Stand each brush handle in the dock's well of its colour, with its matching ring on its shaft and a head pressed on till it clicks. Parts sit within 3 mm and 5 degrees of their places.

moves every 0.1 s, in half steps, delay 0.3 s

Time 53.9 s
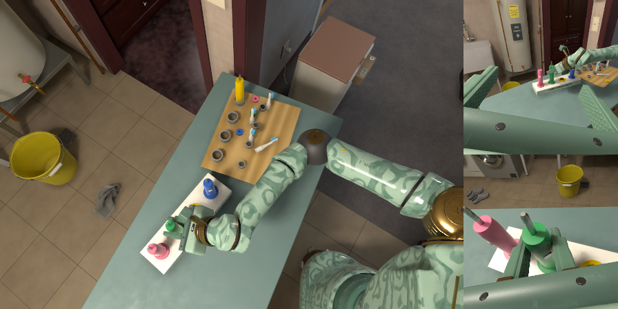C570 R450705280420558516520501598027e545675322 L501644171450507586584529546110e570687087

R500506500
hold
R502500500
hold
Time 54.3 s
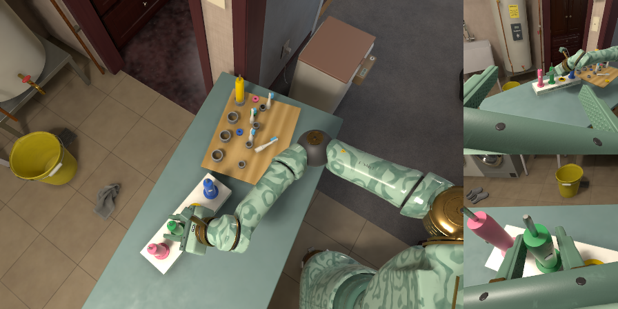C570 R450707280420558516520501598051e546676322 L501644171450507586584529546110e570687087

hold
hold
hold
hold
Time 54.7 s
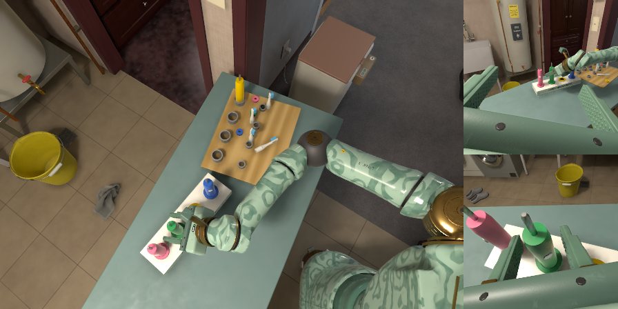C570 R450708280420558516520501598051e546676322 L501644171450507586584529546110e570687087

hold
R513490498
R529482495
R558474496500502500500
R581476501500504500500
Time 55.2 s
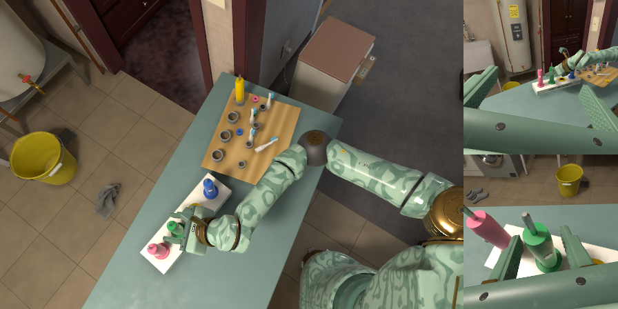C570 R450708280420558516520501598051e546676322 L501644171450507586584529546110e570687087

R596482520500508500500
R598490540500510500500
R592494562500514500500
R581496578500514500500
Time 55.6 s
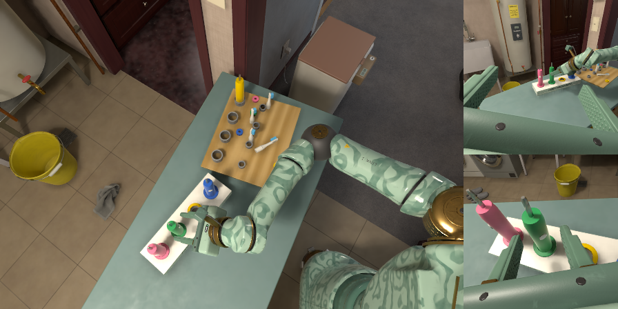C570 R461703279420558517521501598051e549676326 L501644171450507586584529546110e570687087

R571496590500516498500
R561496599500516498500
R552496603500518500500
R546496606500518500500
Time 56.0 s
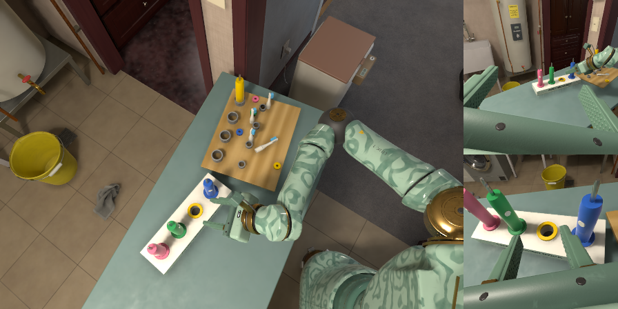C570 R479701291421557523529501596051e562675338 L501644171450507586584529546110e570687087

R539496607500518498500
R535492610500518498500
R532492612500518500500
R530494611502518500500
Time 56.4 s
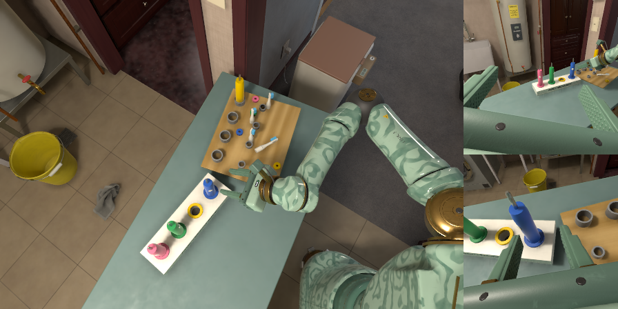C570 R491701311425558532540501591051e580669348 L501644171450507586584529546110e570687087

R528494611502518500500
R526494613500516500500
R524494612500516500500
R524496612500514500500
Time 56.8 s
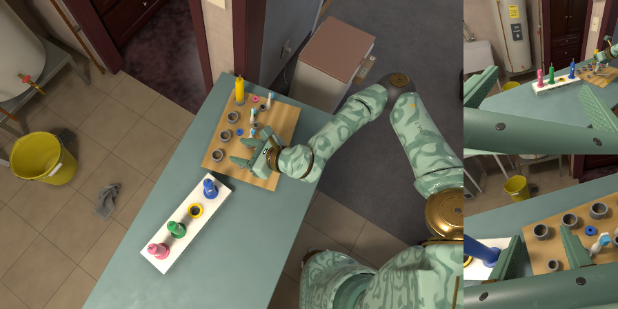C570 R498699334430558542552501586051e595662352 L501644171450507586584529546110e570687087

R522498612500514500500
R519498609500512500500
R516502601500510500500
R510506587502508500500
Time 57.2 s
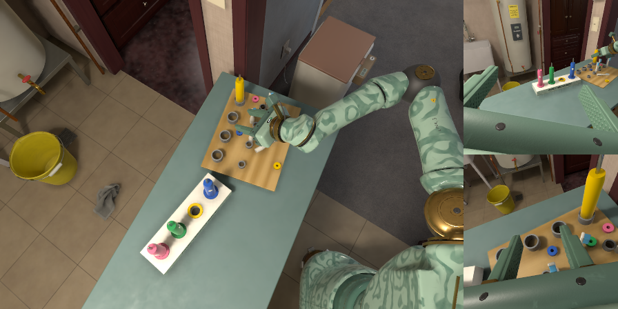C570 R503698357435558549561501579051e606656353 L501644171450507586584529546110e570687087

R503510562
R496510534
R495506513
hold
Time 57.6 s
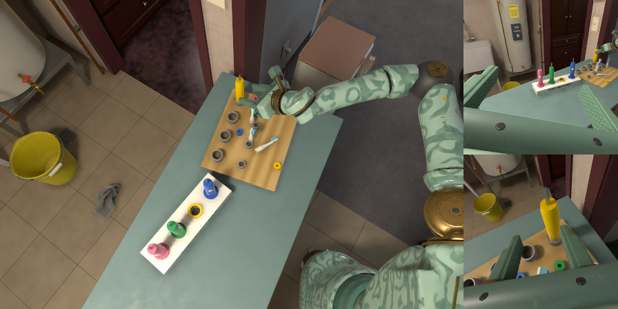C570 R506699379438557554567501575051e610653353 L501644171450507586584529546110e570687087

R500500500
hold
hold
R493506505
R485514514498500498500
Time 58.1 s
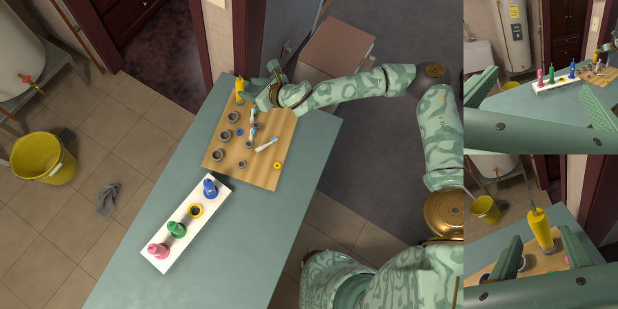C570 R505700383439557555567501574051e609654353 L501644171450507586584529546110e570687087

R476524520
R473526524
R476524522
R480516519
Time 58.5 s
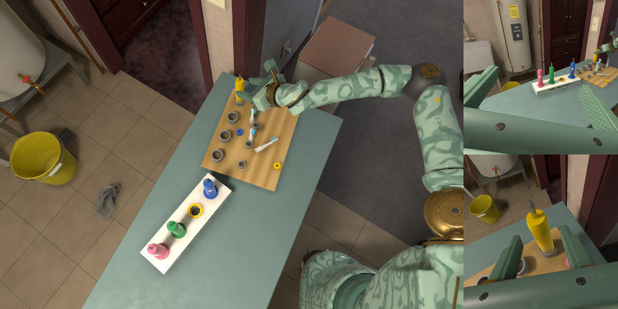C570 R503703385439558554567500574051e607655353 L501644171450507586584529546110e570687087

R488510512
R493504505
hold
hold
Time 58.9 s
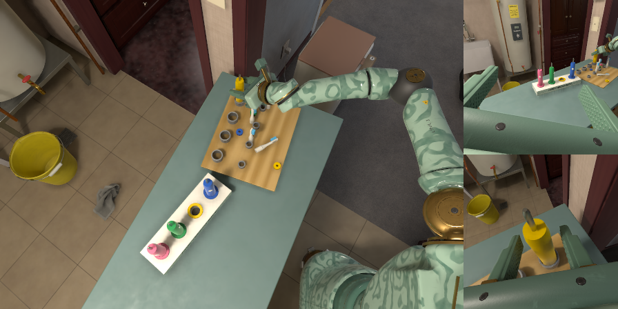C570 R498707390439558554567500574051e602659353 L501644171450507586584529546110e570687087

hold
R502500500500500500460
R502500500500500500460
R500498500500500500470
hold
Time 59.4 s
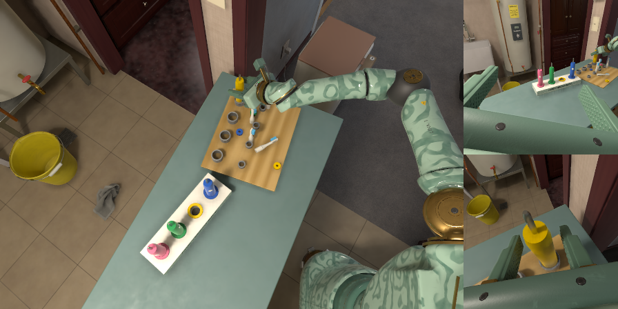C570 R497708390439558554567500574051e601660353 L501644171450507586584529546110e570687087

R500492500
R502478500
R502452500
R500422498
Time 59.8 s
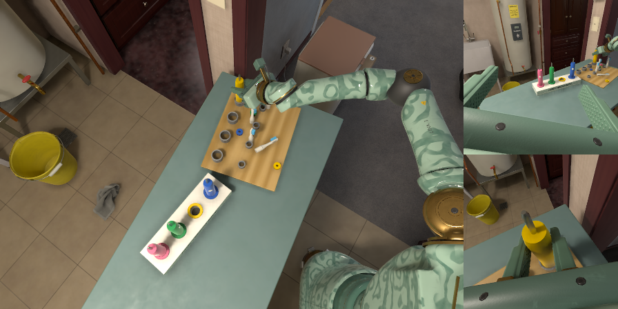C570 R497708390439558554567500574027e601660353 L501644171450507586584529546110e570687087

R496404489500498500500
R486396475500496500500
R475402461500494500500
R465410445500494500500e467490500
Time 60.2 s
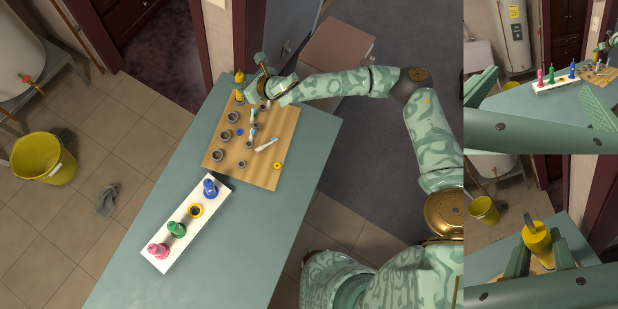C570 R497699390439558554567500574027e602658353 L501644171450507586584529546110e570687087

R458424431502494502500e456494496
R453432422502494502500
R451450414500494500500
R450458409500492500500
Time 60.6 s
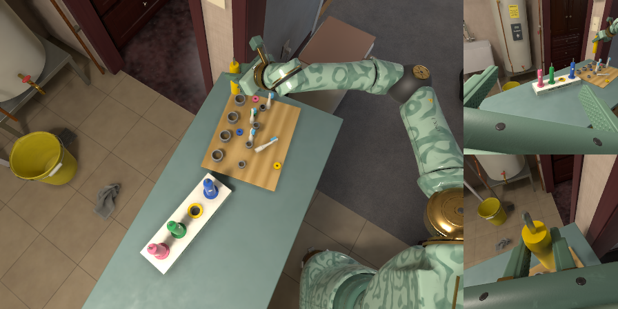C570 R493679382438559552564500577027e599656353 L501644171450507586584529546110e570687087

R448470405500492502500
R451478401500492502500
R453488402500492500500
R454496398500492500500
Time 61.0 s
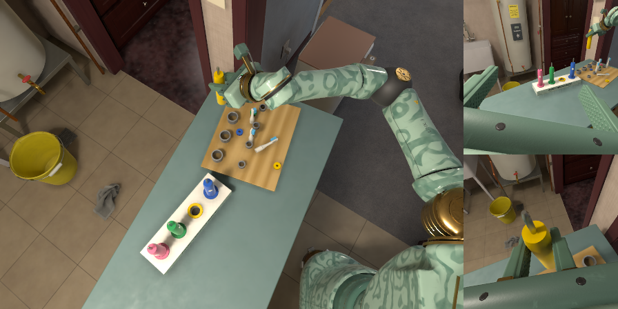C570 R483668365435558549561500580027e586656351 L501644171450507586584529546110e570687087

R456504396500492500500
R460512397500492502500e441502469
R464520398500492502500
R468528398500492500500
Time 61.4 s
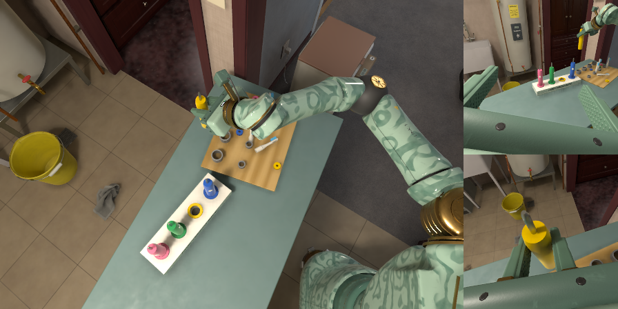C570 R472666345433558545556500583027e572657346 L501644171450507586584529546110e570687087

R474538400500492500500
R480546401500492500500
R487554406500494500500
R494562409498494500500
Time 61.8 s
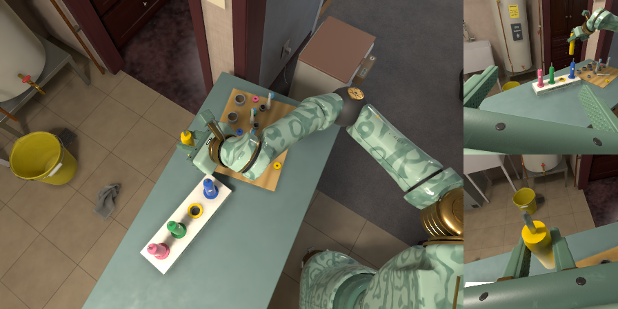C570 R464670324430558542551501586027e560659339 L501644171450507586584529546110e570687087

R502570423498494500500
R511570441
R511562461500498500500
R508544481
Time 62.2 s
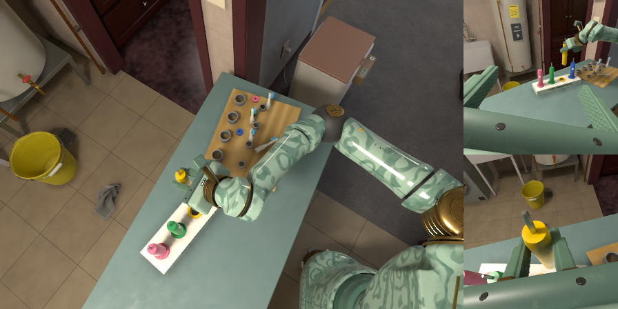C570 R461681304428558538547501588027e551664331 L501644171450507586584529546110e570687087

R503526494
hold
hold
hold
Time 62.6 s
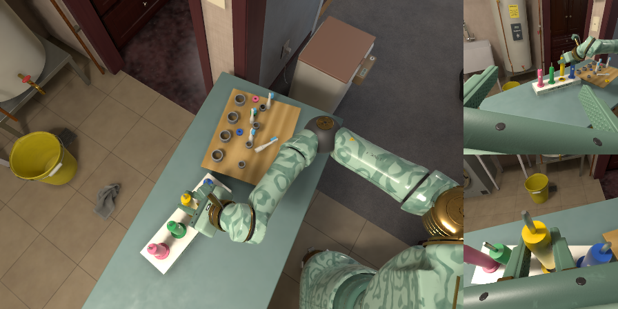C570 R462694295428558537546501589027e549671328 L501644171450507586584529546110e570687087

R502500500
R502504500
R502510500502500500500
R502510500
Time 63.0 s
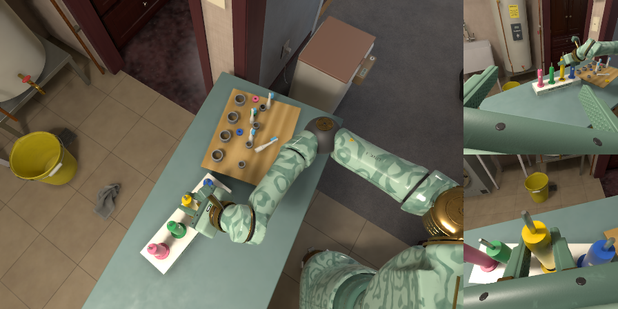C570 R462695295428558537546501589027e550671328 L501644171450507586584529546110e570687087

R502510500
R502510500
R502510500
R502510498
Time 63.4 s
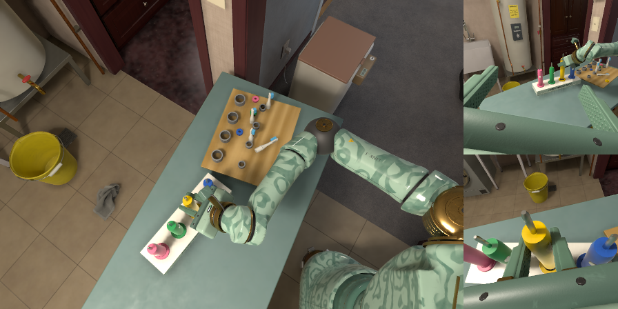C570 R462698295428558537546500589027e550672328 L501644171450507586584529546110e570687087

R502510498
R502510498
R502510500
R502510500
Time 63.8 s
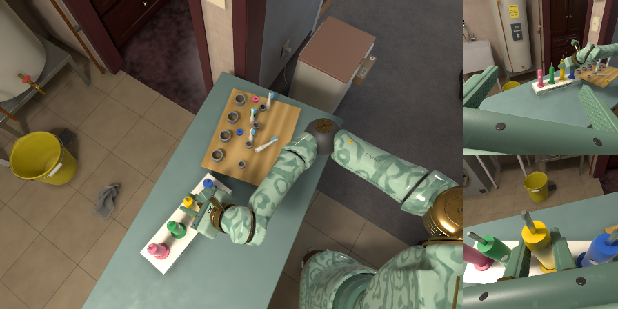C570 R462700295428558537546500589027e550673328 L501644171450507586584529546110e570687087

R502510500
R500510500
R500510500
R502510500
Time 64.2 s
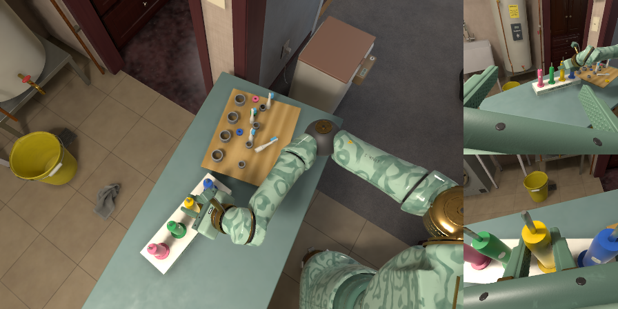C570 R462703295427558537546500589027e550674328 L501644171450507586584529546110e570687087

R502510500
R502510500
R502510500
R502510500
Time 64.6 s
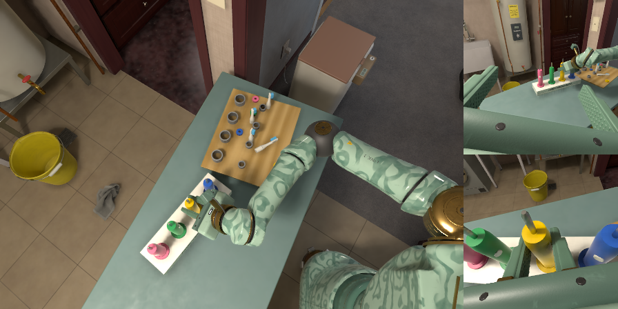C570 R462705295428558537546500589027e551675328 L501644171450507586584529546110e570687087

R502508500500500500525
hold
hold
R500500500
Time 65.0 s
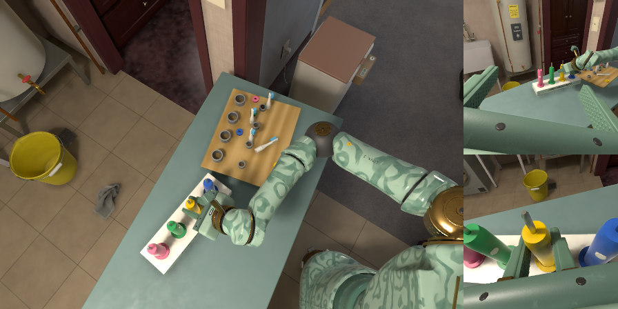C570 R462708295427558537546500589029e551676328 L501644171450507586584529546110e570687087

hold
hold
hold
R511490494
R525480488e501490506
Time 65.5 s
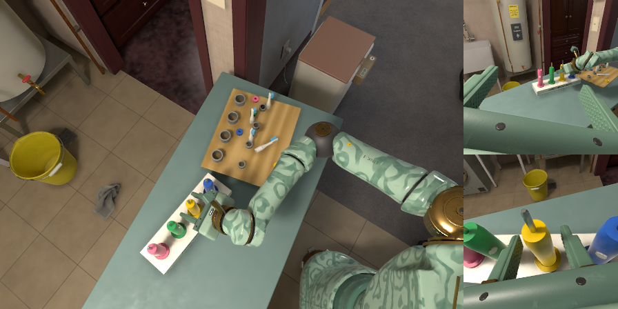C570 R462708295428558537546500589052e551677328 L501644171450507586584529546110e570687087

R542460481500498500500
R557444480500494500500
R568436494500490498500
R574438518500488498500
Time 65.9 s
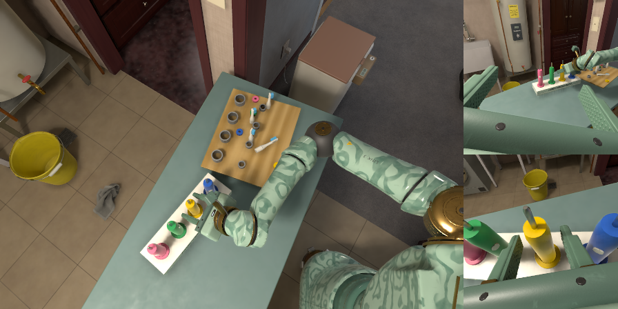C570 R465706294427558537546500589052e551676328 L501644171450507586584529546110e570687087

R575450544500486498500
R574468564500484498488
R569486578498484498500
R566500583498482498500
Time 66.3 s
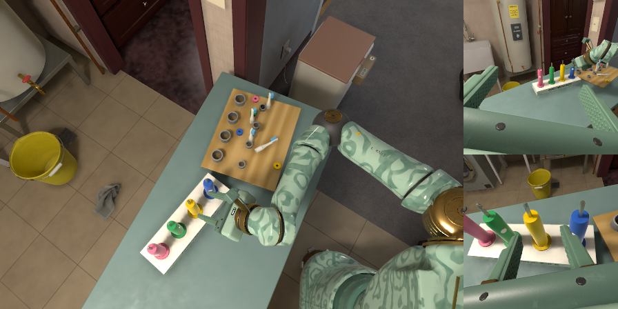C570 R478694293426558532540500592052e557671335 L501644171450507586584529546110e570687087

R564512581498480498500
R565522579500480498500
R567532575500480498500
R569540570500480498500
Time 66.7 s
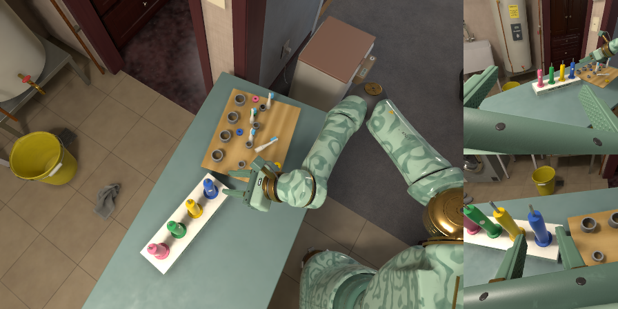C570 R492691307423559523529500596040e581664349 L501644171450507586584529546110e570687087

R571548558498482498500
R574554548498484498500
R577562533498484498500e577462482
R578568518498486498500e562482481
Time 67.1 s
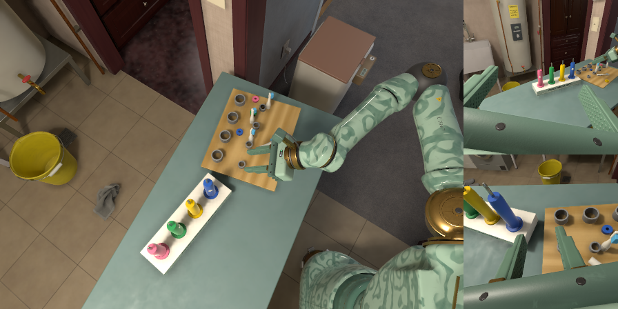C570 R506697323421560512515500599040e610653353 L501644171450507586584529546110e570687087

R569566501498488500500
R555562488498492498500
R531546485500496498500
R512532490500498500500
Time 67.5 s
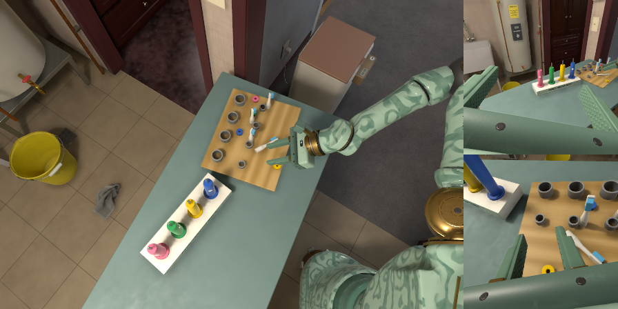C570 R522709330421561503504500600040e627645349 L501643171450507586584529546110e570687087

R503516496
hold
hold
hold
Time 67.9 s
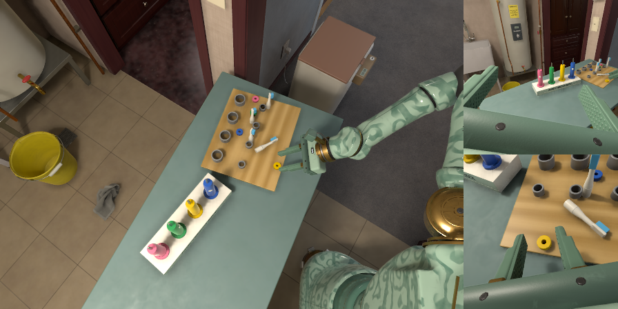C570 R529719328421561500500500600040e631648348 L501644171450507586584529546110e570687087

R496510499
R490520500
R488528500
R488528500
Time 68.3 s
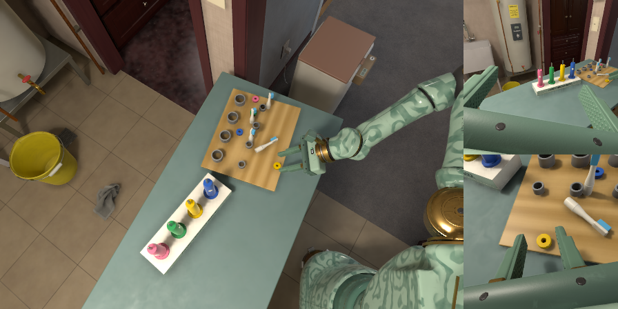C570 R529720328421561499500501600040e631648348 L501644171450507586584529546110e570687087

R492520501
R496510501
R498504500
hold
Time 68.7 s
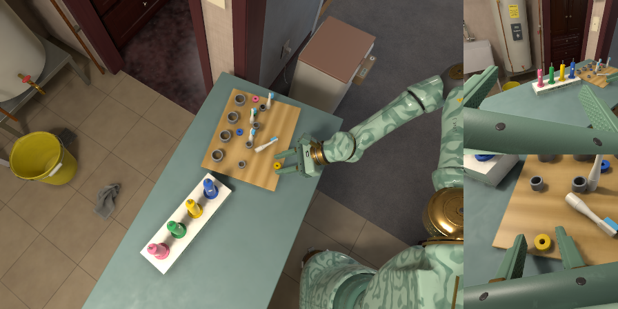C570 R527726328421561499500501600040e627651350 L501644171450507586584529546110e570687087

hold
hold
R502498500500500498460
hold
R500500500500500500500
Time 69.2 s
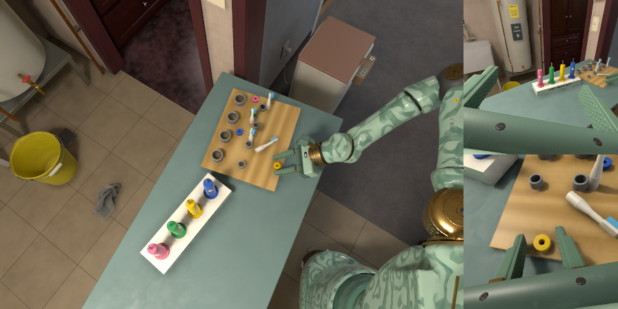C570 R526727328421562499500501600040e625652350 L501644171450507586584529546110e570687087

hold
R500492500
R500478502
R491458506
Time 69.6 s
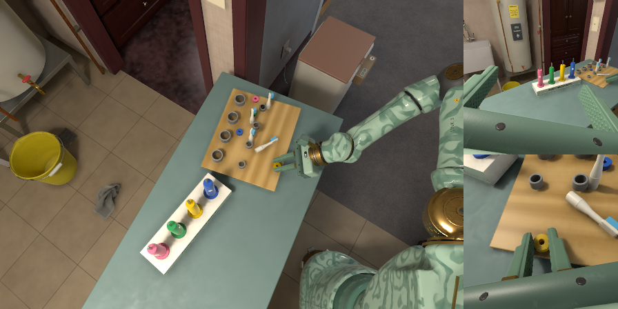C570 R526727328422562500500500600020e625652350 L501644171450507586584529546110e570687087

R475438514
R456426516
R436424515500502500500e474490507
R422430504e457510512
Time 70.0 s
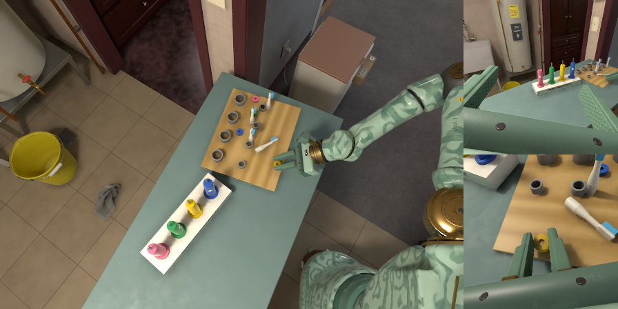C570 R526722329421562500500501600020e626650350 L501644171450507586584529546110e570687087

R414434490e443528514
R415440476500502500500
R417440464500504500500
R423442455
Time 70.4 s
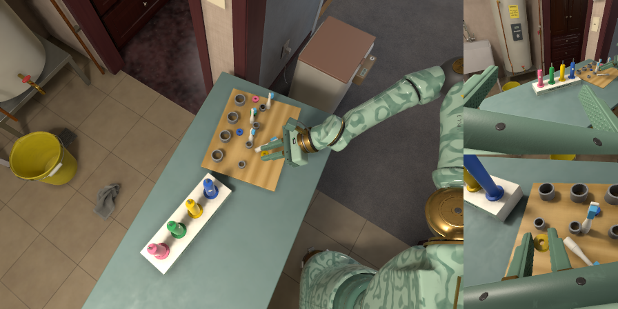C570 R513707331422562500500500600020e621648351 L501643171450507586584529546110e570687087

R427444446500502502500
R428448440500502502500
R431450434
R433452431500502500500
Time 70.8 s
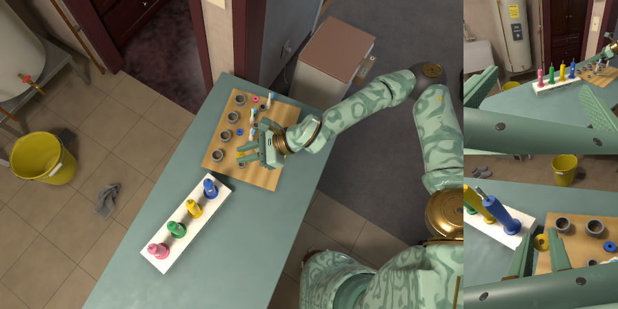C570 R496695325422562501502501600020e605655353 L501644171450507586584529546110e570687087

R434454427
R437460425500502502500
R437466423500502502500
R443484435
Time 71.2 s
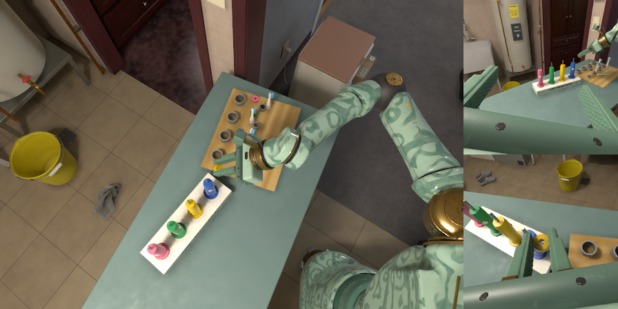C570 R481685312422562502503501600020e584661350 L501644171450507586584529546110e570687087

R454510451
R471526472
R488530490
R498522498
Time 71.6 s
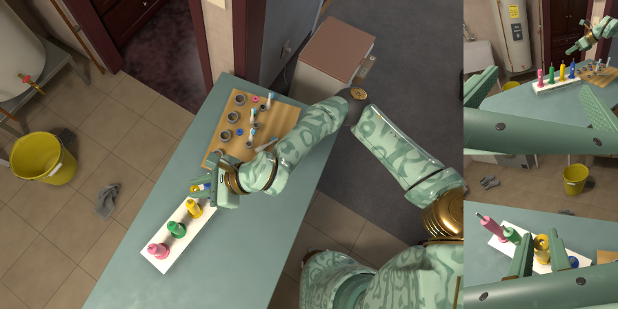C570 R468679297422562503504501600020e564662341 L501644171450507586584529546110e570687087

R502510500
hold
hold
hold
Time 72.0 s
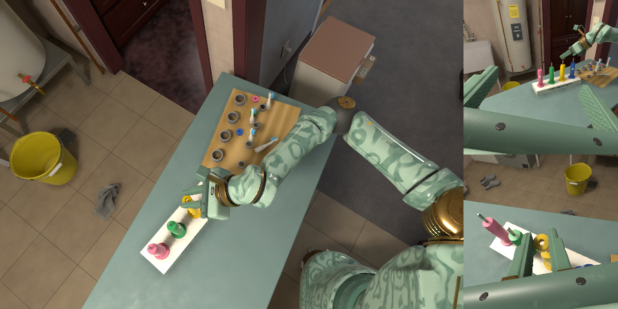C570 R464684293421562503504501600020e560665338 L501644171450507586584529546110e570687087

R500504500
R500508502500502500500
R500512500
R500512500
R502510500
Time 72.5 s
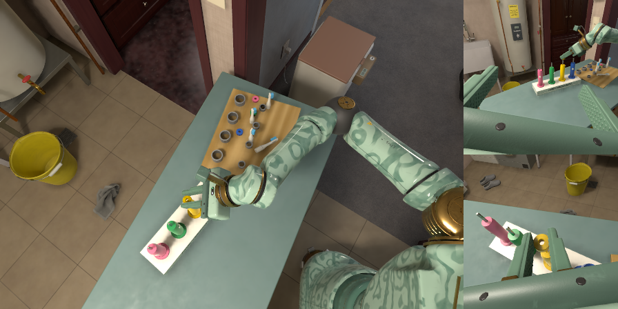C570 R464685293421562503504501600020e560666338 L501644171450507586584529546110e570687087

R502510500
R502510500
R500510500
R500510500
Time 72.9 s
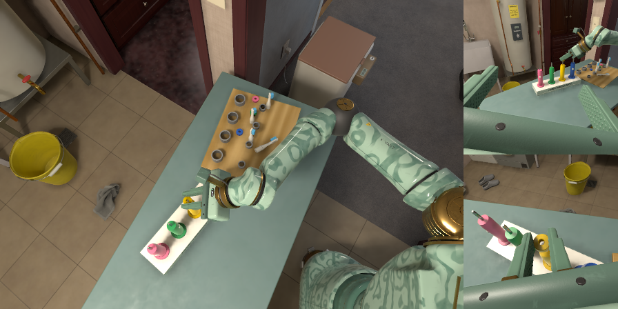C570 R464687293421562503505501600020e560667338 L501644171450507586584529546110e570687087

R500512500
R502510500
R502510500
R502510500
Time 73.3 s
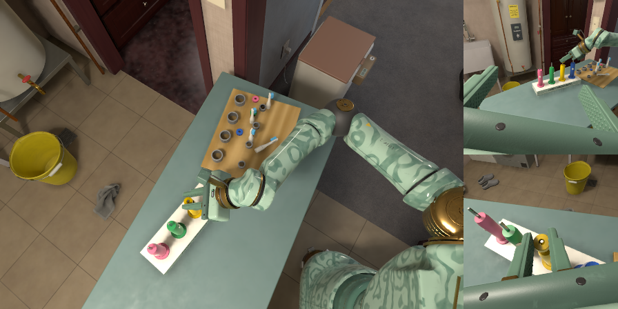C570 R464690293422562503505501600020e560668338 L501644171450507586584529546110e570687087

R500512500
R500512500
R500510500500500500520
hold
